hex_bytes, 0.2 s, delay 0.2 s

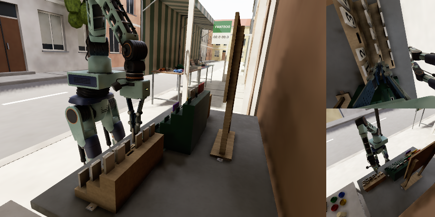R -96 273 650, 0 100 0, -91 1 40, 6. Base. Camera 422, 1 29 96, 100 -4 0

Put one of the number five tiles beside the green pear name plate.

61E77B685800800800FFF800800800
